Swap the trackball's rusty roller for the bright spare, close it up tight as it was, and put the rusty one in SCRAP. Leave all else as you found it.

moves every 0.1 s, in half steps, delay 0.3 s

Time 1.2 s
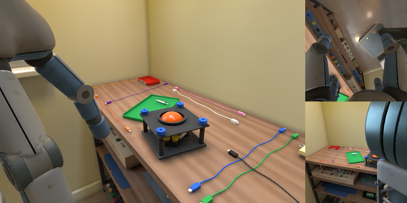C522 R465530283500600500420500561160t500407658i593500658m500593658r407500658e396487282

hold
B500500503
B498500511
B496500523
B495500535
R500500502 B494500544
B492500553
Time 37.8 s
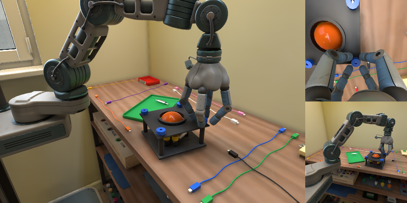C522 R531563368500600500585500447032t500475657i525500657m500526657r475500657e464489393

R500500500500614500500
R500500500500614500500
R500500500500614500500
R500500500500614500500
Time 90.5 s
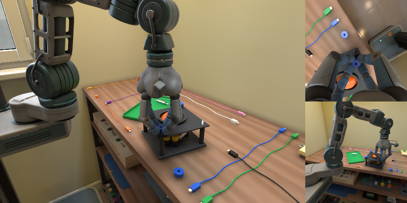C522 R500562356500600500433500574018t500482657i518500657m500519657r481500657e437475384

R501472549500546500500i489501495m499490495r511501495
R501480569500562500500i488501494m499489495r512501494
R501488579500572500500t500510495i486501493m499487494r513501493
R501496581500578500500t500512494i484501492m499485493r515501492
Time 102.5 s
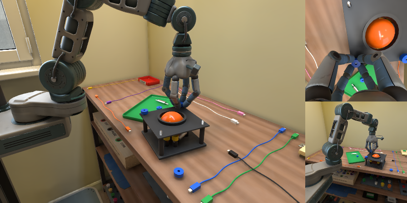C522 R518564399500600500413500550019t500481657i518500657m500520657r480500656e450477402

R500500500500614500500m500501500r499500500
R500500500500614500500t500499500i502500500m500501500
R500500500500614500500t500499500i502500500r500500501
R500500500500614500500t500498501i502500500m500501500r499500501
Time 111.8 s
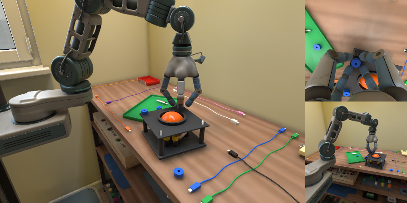C522 R519564399500600500474500403032t500475658i525500658m500526658r475500657e452480417

R498500500498568500500
R500500502498526500500
hold
hold
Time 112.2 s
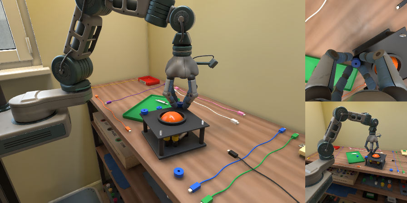C522 R519564399500600501412500453032t500475658i525500658m500526658r475500657e452481418

Rt500505500i494500500m500495500r504500501
hold
Rt500506500i494500500m500495500r505500500
R500500498500490500500t500506500i494500500m500495500r506500500
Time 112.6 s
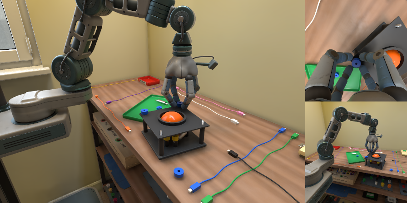C522 R519564399500600500407500463032t500475658i525500658m500525658r475500657e452481419

R500500500500452500500t500506500i499500500m500495500r506500500
R500500500500412500500t500503498i495500498m500496498r504500498
R498500500500390500500t500507496i488500494m500489494r510500494
R498500498502386500500t500511493i482500490m500482490r517500490
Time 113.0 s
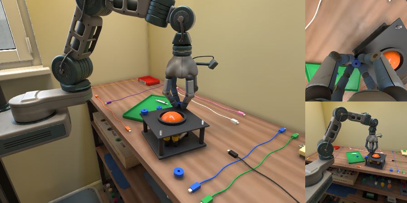C522 R519564399500600500410500457020t500481658i519500659m500521658r479500658e452481419

R500500498502386500500t500512493i481500489m500481490r518500490
R500498498500386500500m500482491
R500498498500386500500i482500491
R500498498500386500500t500511495
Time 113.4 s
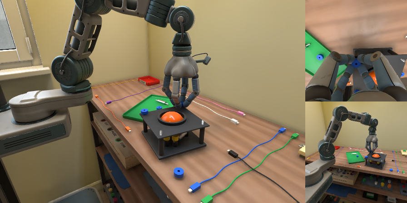C522 R519564399500600500467500406018t500482657i518500657m500519657r481500657e451480417

R500498498500386500500
R500498498500386500500
R502498498500384500500
R502498498500384500500
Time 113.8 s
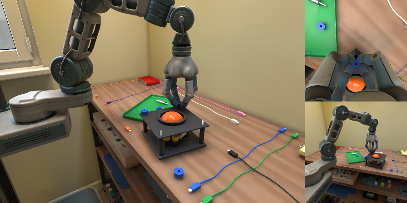C522 R518564399500600500548500412018t500482657i518500657m500519657r481500657e451479415

R502498498500386500500
R502498500500386500500
R502498500500386500500
R502498500500386500500
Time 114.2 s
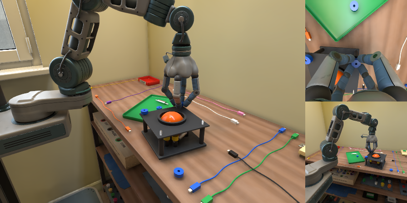C522 R518564399500600500597500477018t500482657i518500657m500519657r481500657e451478413

R502498500500386500500
R502498500500386500500
R502498500500386500500
R502498500500384500500
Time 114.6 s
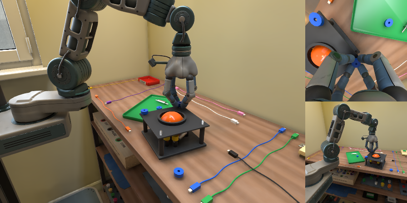C522 R518564399500600500583500556018t500482657i518500658m500519657r481500657e450477410

R502498500500384500500
R502498500500386500500
R502498500500386500500
R500498500500386500500
